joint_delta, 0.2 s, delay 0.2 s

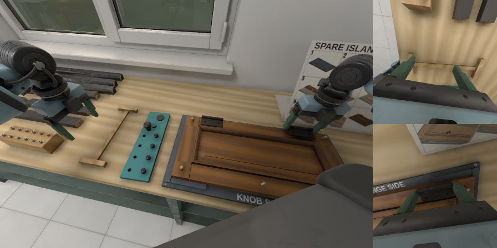R joints 118 92 -89 112 90 -89 49, 389 -504 57, -1 0 -100, -47 -88 0, 84. L joints 113 33 -73 82 -98 102 101, 594 211 94, 1 0 -100, 82 -58 0, 95. Torso joints 360. Base. Head -17 49. Camera 205 -23 439, 63 -20 -75, -30 -96 0

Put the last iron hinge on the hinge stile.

R489496494498492511502490 B500500500
